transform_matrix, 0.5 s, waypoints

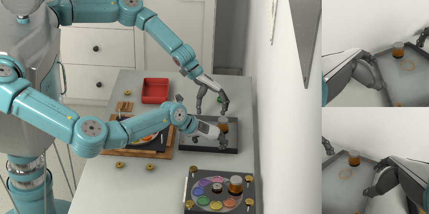R 676 -59 40, 3 43 -90, 99 -11 -2, 70, tips 17 4 125, 24 90 125, 6 89 125. L 677 126 40, 2 -42 -91, -100 -9 2, 69, tips 15 -6 125, 24 -90 126, 6 -89 125. Base. Camera 690 -1465 1150, -10 82 -57, 99 12 -1
right matrix: 0.111 0.993 0.029 0.676 0.897 -0.113 0.427 -0.059 0.427 -0.021 -0.904 0.040; gripper: 0.070; thumb: 0.017 0.004 0.125; index: 0.024 0.090 0.125; middle: 0.006 0.089 0.125
left matrix: 0.087 -0.996 0.016 0.677 -0.904 -0.085 -0.420 0.126 0.419 0.022 -0.908 0.040; gripper: 0.069; thumb: 0.015 -0.006 0.125; index: 0.024 -0.090 0.126; middle: 0.006 -0.089 0.125
base: 0.000 0.000 0.000

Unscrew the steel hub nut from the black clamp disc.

right matrix: 0.050 0.998 0.045 0.668 0.916 -0.064 0.396 -0.070 0.398 0.021 -0.917 0.067; thumb: 0.014 0.004 0.124; index: 0.023 0.090 0.125
left matrix: 0.008 -0.999 0.035 0.675 -0.913 -0.022 -0.408 0.124 0.409 -0.028 -0.912 0.059; gripper: 0.060; thumb: 0.015 -0.009 0.125; index: 0.024 -0.082 0.126; middle: 0.006 -0.079 0.125
